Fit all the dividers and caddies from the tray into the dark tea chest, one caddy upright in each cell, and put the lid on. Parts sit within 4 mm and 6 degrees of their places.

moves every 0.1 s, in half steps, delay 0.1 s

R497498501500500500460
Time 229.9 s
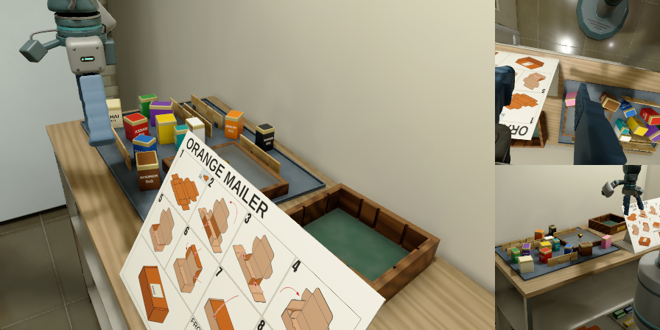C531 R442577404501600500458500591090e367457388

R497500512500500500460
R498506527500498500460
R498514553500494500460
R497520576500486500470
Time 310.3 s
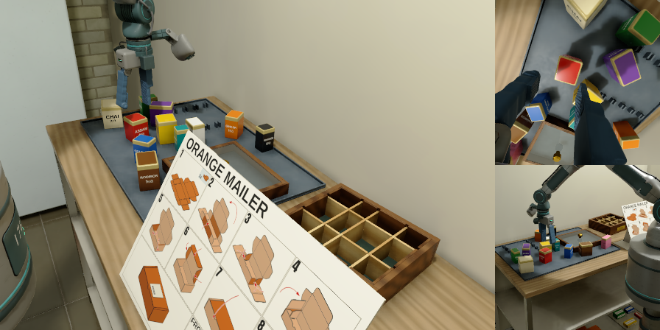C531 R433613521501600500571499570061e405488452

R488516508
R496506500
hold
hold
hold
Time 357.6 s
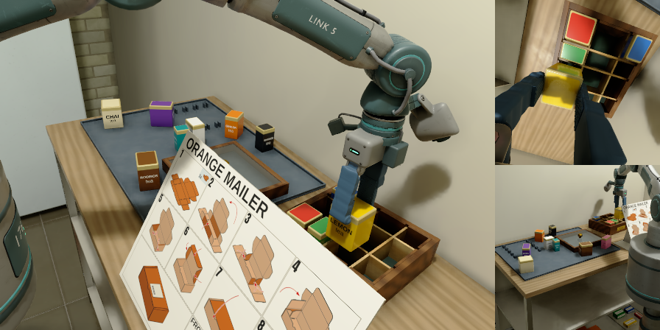C531 R558606394500600500577499564053e468510385

R496510500
R497522501
R497530501
R497532501
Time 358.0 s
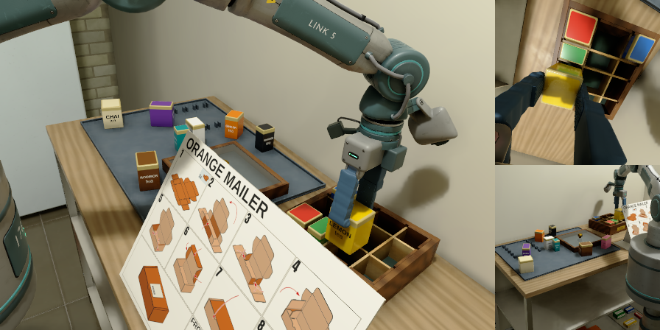C531 R558608394500600500577499564053e469511385

R497528501
R496530500
R496534500
R496538500
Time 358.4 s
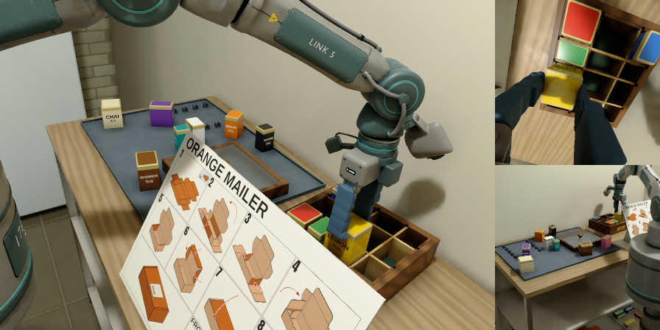C531 R558615394500600500577500564053e470515385

R497540501
R497534501
R497522501
R496508500
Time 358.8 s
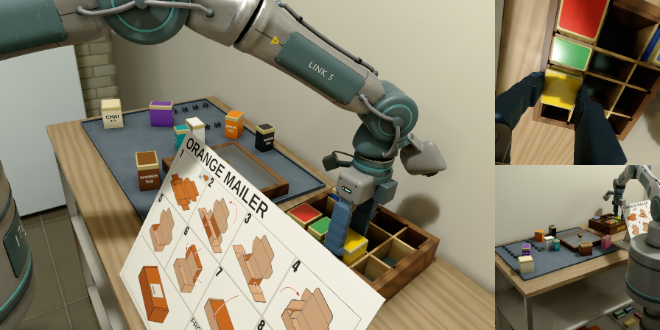C531 R558624394500600500577500564053e471521385

hold
hold
R496498500500500500510
R496498500500500500506
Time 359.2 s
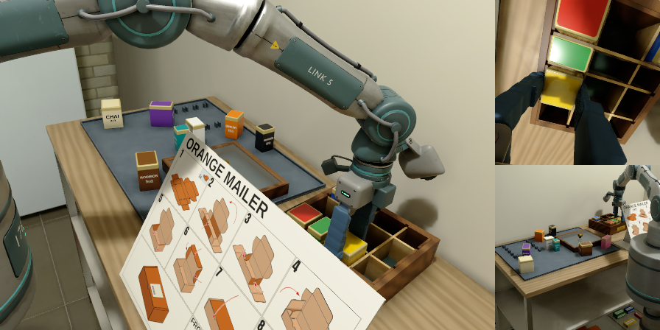C531 R558625394501600500577499564053e472521385

hold
hold
hold
hold
R497486501
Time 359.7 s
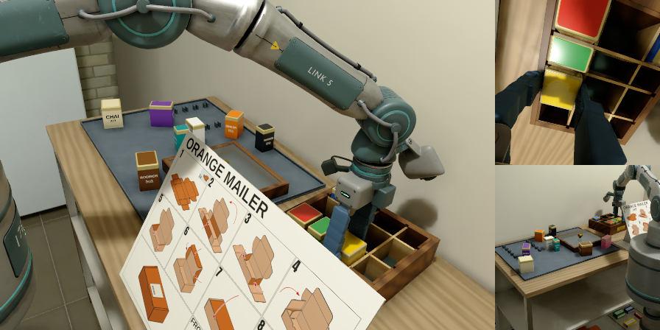C531 R558626394500600500577499564059e472521385

R499466502
R487448510
R465442523
R439448540500500500503
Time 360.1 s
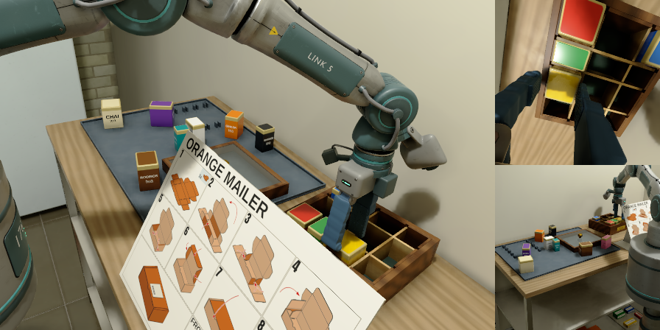C531 R557619395501600500577499564059e470517386

R415466554
R402482562500504500500
R396492564500508500500
R396494564500512500500
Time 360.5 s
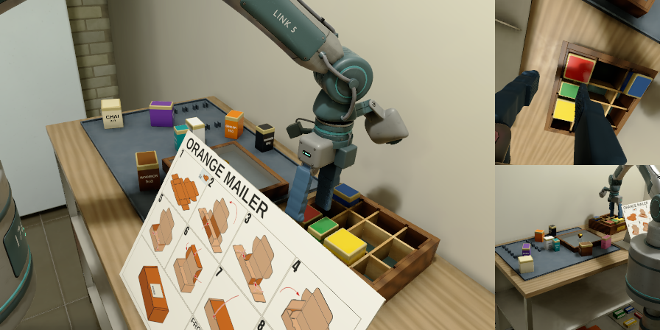C531 R540613406501600500578499563062e462499391

R396494564499514502500
R399494563501514503500
R399494563501514503500
R397494562500514500500
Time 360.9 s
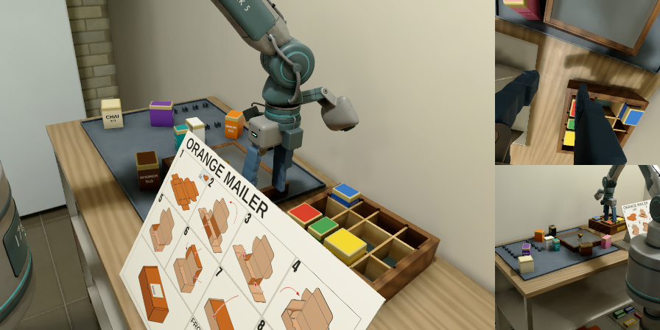C531 R519613419501600501584499555062e452486398

R396494564500516500500
R396496564501516503500
R399496563501514503500
R399496563499514502500
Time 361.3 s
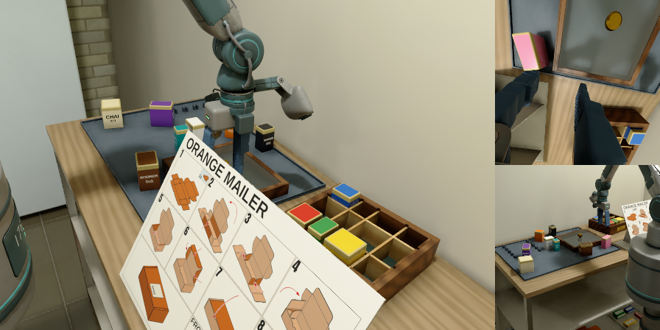C531 R499612433501600500589499545062e442478406

R399494563500516500500
R399494563502516501500
R398494560501514503500
R401496559501510503500
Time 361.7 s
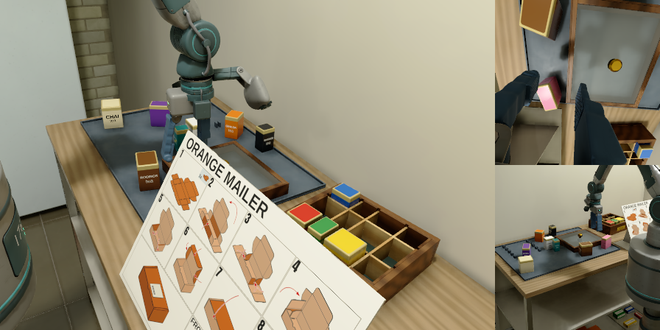C531 R478612446502600501594498535062e431472413

R402498560499508502500
R414502553
R426508545502502501500
R447514530
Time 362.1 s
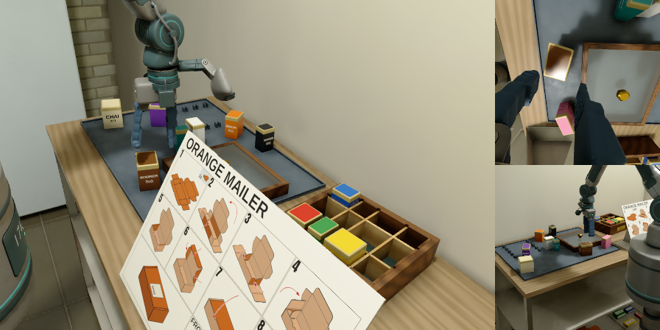C531 R459612459501600500595499530062e421469421

R467518517
R484516507
hold
hold
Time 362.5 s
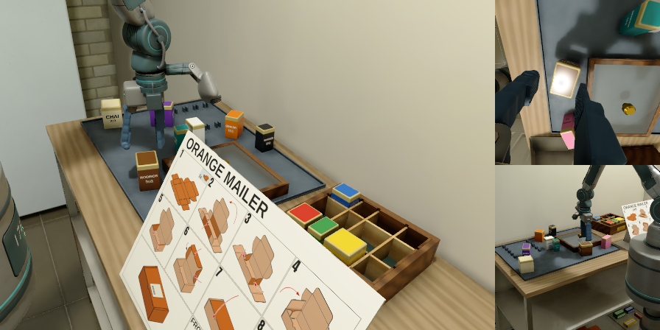C531 R453616463501600501595499530062e419471426

hold
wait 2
R502498496
hold
R502498496
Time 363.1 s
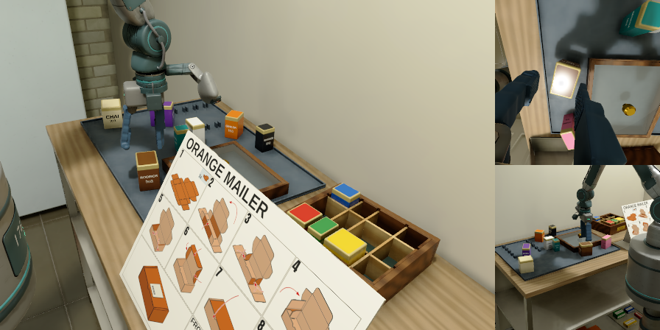C531 R453616462501600501595499530062e419471426

hold
hold
R499512497
R499526497
R497540497
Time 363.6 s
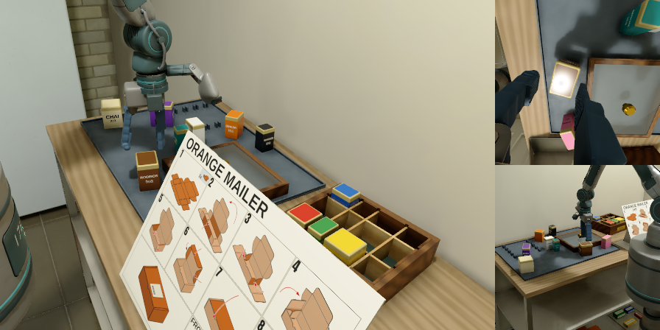C531 R454617462501600501595499530062e420472426

R499540497500500500500
R495536496
R495524496
R495512496
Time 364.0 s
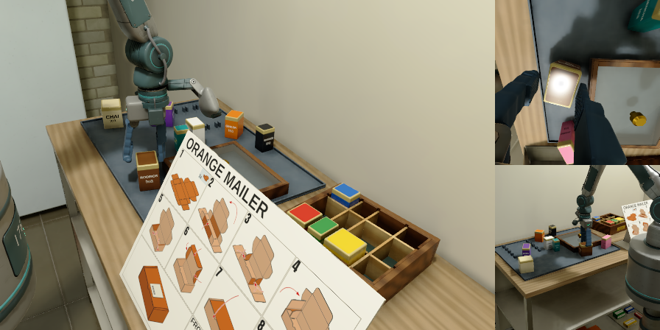C531 R454625462501600500595499530062e423477430

hold
R499498497
R499498497500500500460
R499498497500500500460
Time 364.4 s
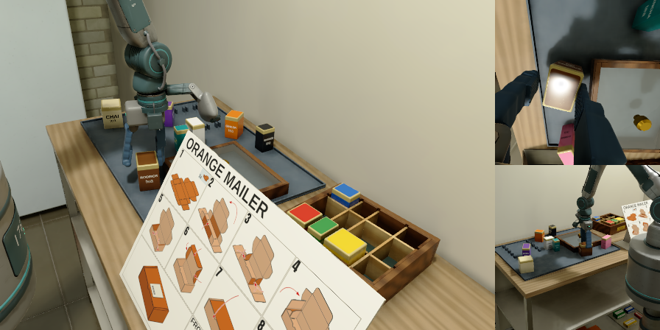C531 R453627462501600501595499530062e424478431

R499498497500500500460
R499496497500500500460
R499496497500500500490
R499498497500500500490
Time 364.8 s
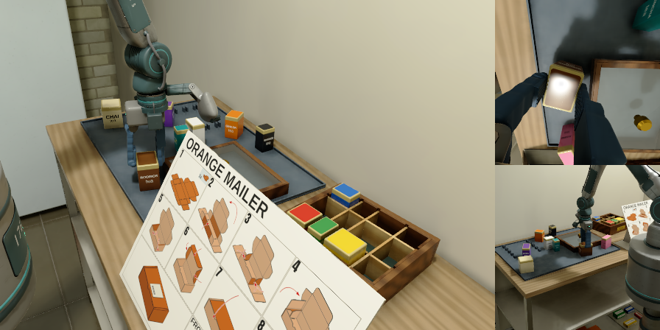C531 R453627462501600500595499530049e424478431

R499498497500500500490
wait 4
R499480497
R499462497
R499440497
R502426496
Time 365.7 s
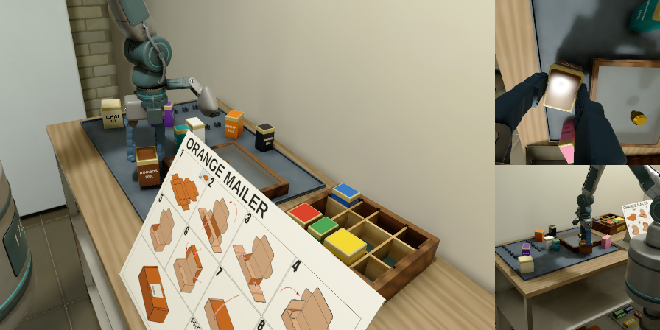C531 R453623462501600500595499530049e422476429

R518412492
R538410485500498500500
R568432471500488500500
R590462463500474500500
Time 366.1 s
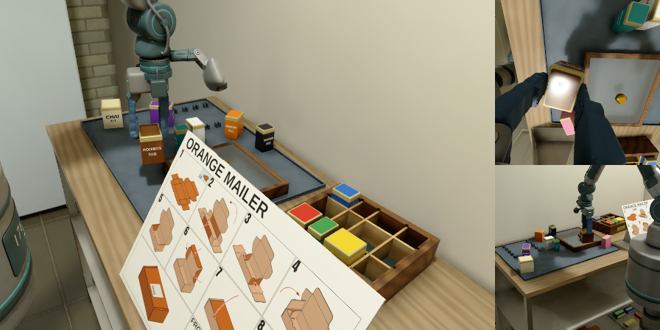C531 R458606460501600501595499531049e417467420

R597484462500456500500
R592492466500442500500
R583494467501434498500
R579496465501432498500
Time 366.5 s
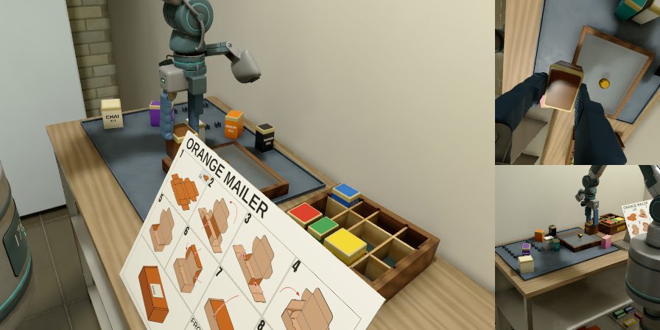C531 R477602452500600500579500561049e425468415

R580494468501432498500
R580496468501432498500
R580496468501432498500
R578496467500432500500
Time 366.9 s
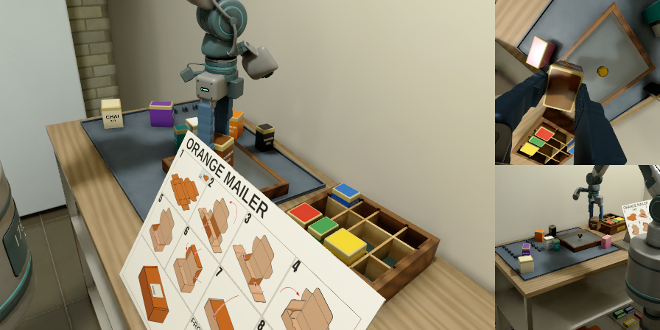C531 R494602446500600501541499591049e433472411

R577494469500432500500
R579494470501432498500
R580496468499434497500
R580494468499434497500
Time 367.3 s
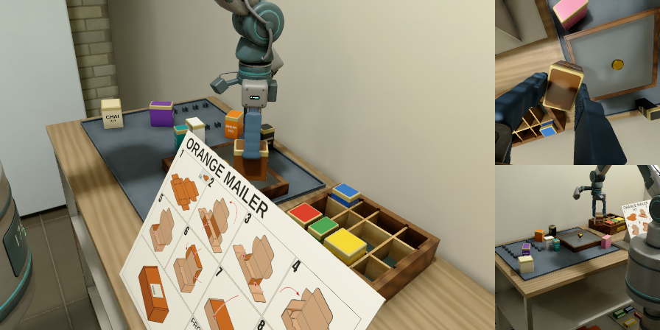C531 R511601439500600501493499600049e441478408

R580496468500432500500
R583494467500434500500
R588496464498444499500
R590498465499458497500
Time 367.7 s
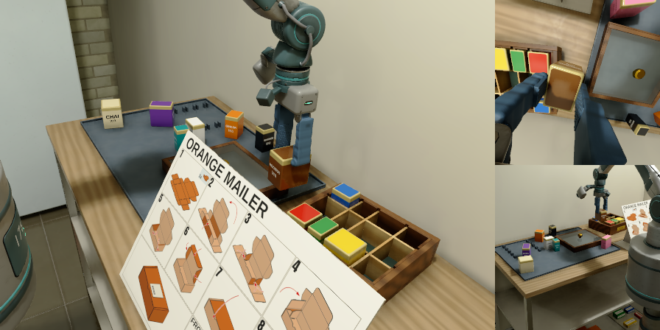C531 R528601432500600501448499586049e450486404

R580506468501476498500
R565510472501490498500
R542514482
R521516491
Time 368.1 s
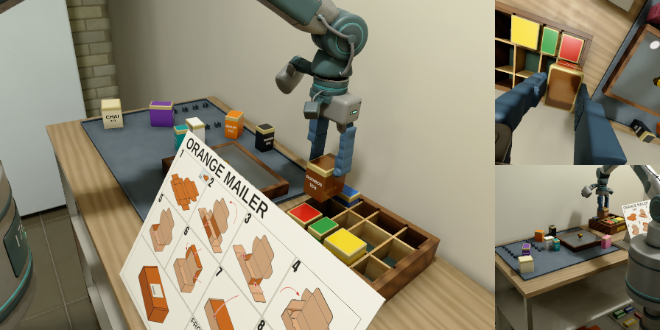C531 R544603425500600501435499576049e459499401

R507510499
R500502500
hold
hold
hold
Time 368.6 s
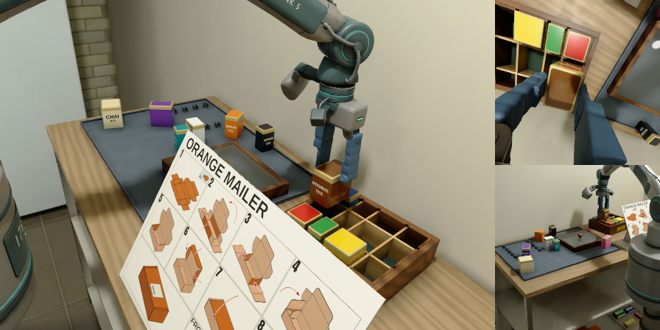C531 R546605425501600501436500576049e462502401

hold
R496496500
R495496502
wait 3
R497502501
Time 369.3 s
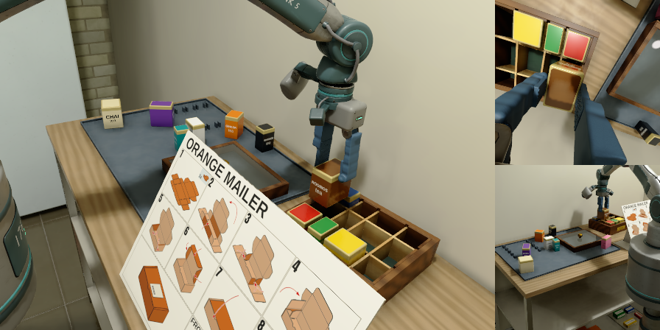C531 R546605425501600501436500577049e461502401

R497508501
R497520501
R498528499
R498532499
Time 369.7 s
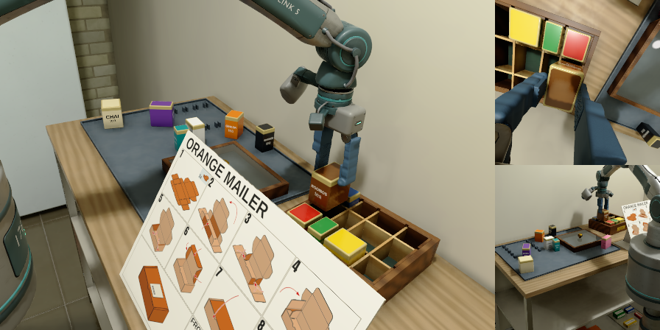C531 R546608425501600501436500577049e462504401

R498530499
R496532500
R496534500
R497540501
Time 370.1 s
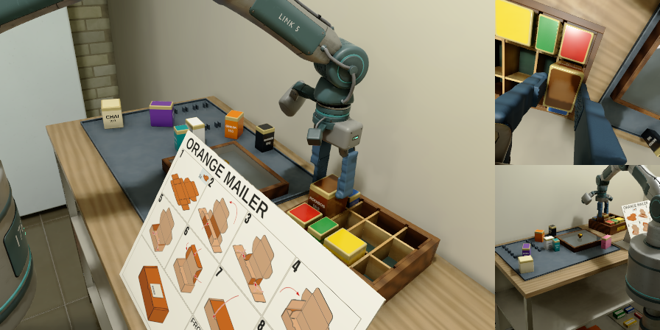C531 R546616425501600501436500577049e464507402

R498542499
R498534499
R498522499
R497508501
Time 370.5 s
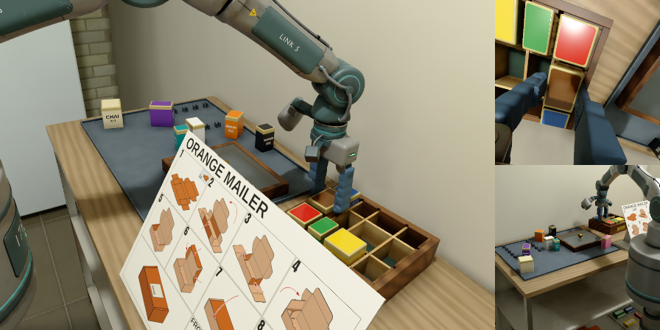C531 R546624425501600501436500577049e466513402

hold
hold
R496500500500500500510
R496500500500500500506
hold
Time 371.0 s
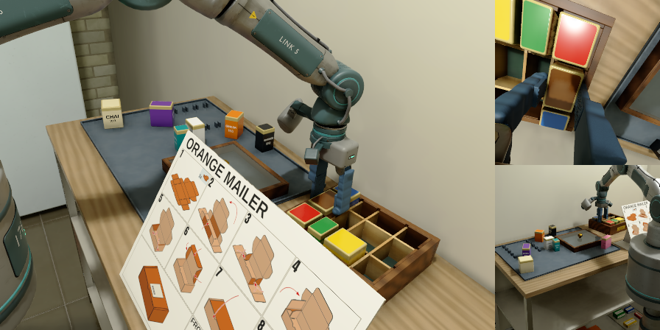C531 R546625425501600501436500576051e466513402

hold
R496490500
R495472502
R490452513
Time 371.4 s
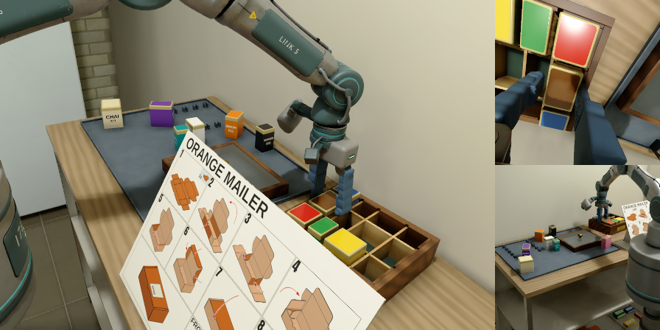C531 R546624425501600501436500576055e465512402

R479442535
R464450561500496500510
R453466584500492500500
R446484595500478500500
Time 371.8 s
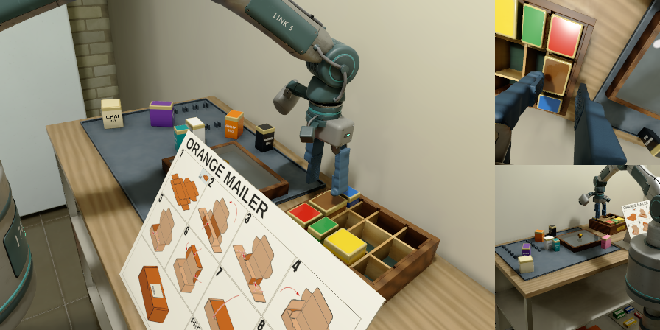C531 R542615432501600501435500576055e462506405

R448492596500458500500
R451494588500442500500
R454494581500436500500
R457496575500434500500
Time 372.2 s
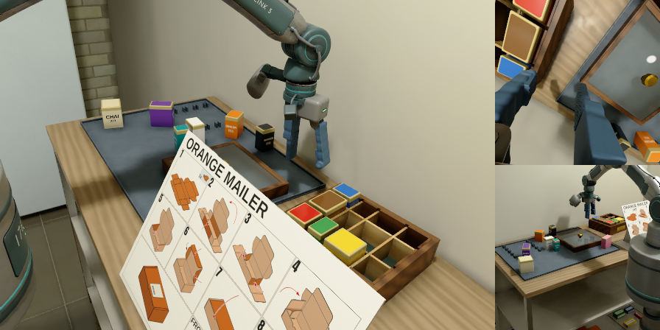C531 R533613452501600500417501556065e456503415

R459496574500432500500
R459496574500432500500
R457494573500432500500
R458494572499434502500
